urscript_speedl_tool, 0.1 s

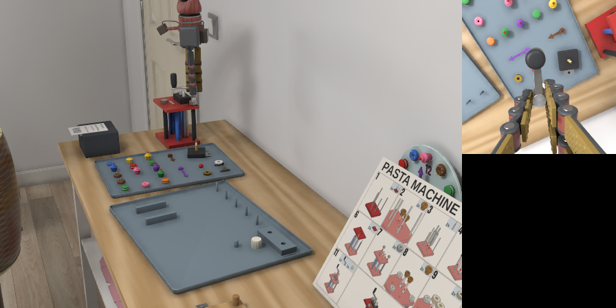R -114 495 1767, 1 100 0, 7 0 100, 16. Base. Camera 745, 0 37 93, 100 1 0

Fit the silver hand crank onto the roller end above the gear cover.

speedl(in_tool([0.066, 0.152, -0.024, 0.04, -0.01, 0.67]), a=5)
rq_move(233)
set_base([0.000, 0.000, 0.00])
